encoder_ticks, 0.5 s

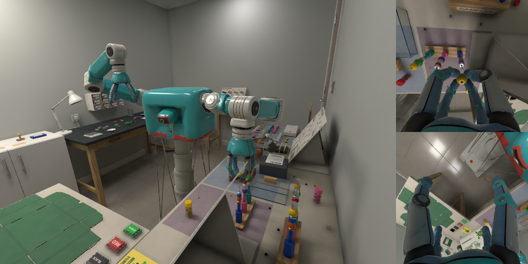R joints 107 36 -50 96 115 -114 2, 349 -60 398, 0 0 -100, 0 100 0, 126, tips 0 -73 123, 72 0 123, 0 72 123, -72 0 123. L joints 35 86 -21 88 -91 97 59, 430 560 187, 7 0 -100, 65 76 5, 15, tips 0 14 123, 14 0 123, 0 -14 123, -14 0 123. Torso joints 423. Base. Camera 935 734 496, -80 -52 -29, -53 85 -5
3270,2459,1481,3140,3355,751,2076,126,0,-73,123,72,0,123,0,72,123,-72,0,123,2447,3030,1812,3053,1008,3147,2720,15,0,14,123,14,0,123,0,-14,123,-14,0,123,423,0,0,2048

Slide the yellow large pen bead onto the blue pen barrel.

3270,2459,1481,3140,3354,751,2075,126,0,-73,123,72,0,123,0,72,123,-72,0,123,2434,3008,1794,3045,985,3124,2717,0,0,6,119,4,0,118,0,-4,118,-4,0,118,423,0,0,2048
